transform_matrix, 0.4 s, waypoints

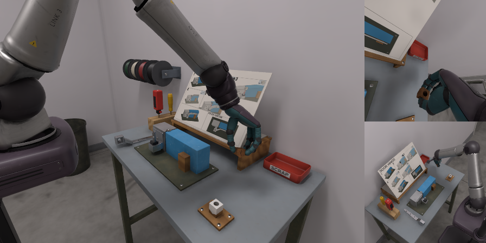R 544 -268 145, -27 -14 -95, 84 -52 -16, 21, tips 15 29 124, 21 65 125, 4 65 125, -13 60 122, -28 62 110. Base. Camera 116 -547 416, 57 74 -35, 79 -61 -1
matrix: 0.473 0.838 -0.273 0.544 0.842 -0.521 -0.140 -0.268 -0.260 -0.163 -0.952 0.145; gripper: 0.021; thumb: 0.015 0.029 0.124; index: 0.021 0.065 0.125; middle: 0.004 0.065 0.125; ring: -0.013 0.060 0.122; little: -0.028 0.062 0.110
base: 0.000 0.000 0.000

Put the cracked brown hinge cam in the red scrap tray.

matrix: 0.221 0.966 -0.132 0.621 0.961 -0.238 -0.140 -0.306 -0.167 -0.096 -0.981 0.138; gripper: 0.007; thumb: 0.016 0.041 0.121; index: 0.021 0.058 0.123; middle: 0.004 0.060 0.123
